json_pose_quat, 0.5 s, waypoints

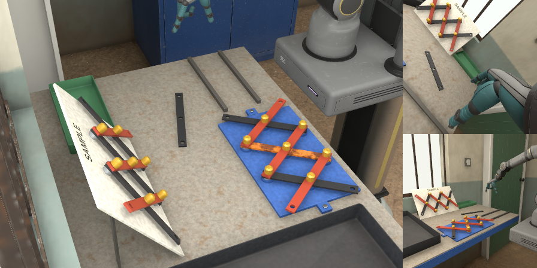R 463 -15 171, 0 0 -100, 99 11 0, 60, tips 13 -11 103, 13 88 104, 5 36 62. Base. Camera 907 1035 830, -31 -68 -66, -92 40 2
{"arm": {"position": [0.463, -0.015, 0.171], "rotation": [0.000, -0.668, -0.744, 0.003], "gripper": 0.060, "thumb": [0.013, -0.011, 0.103], "index": [0.013, 0.088, 0.104], "middle": [0.005, 0.036, 0.062]}, "base": [0.000, 0.000, 0.000]}

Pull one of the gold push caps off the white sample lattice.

{"arm": {"position": [0.394, 0.201, 0.119], "rotation": [-0.001, -0.480, -0.878, 0.003], "thumb": [0.013, -0.010, 0.103], "index": [0.013, 0.089, 0.104]}}
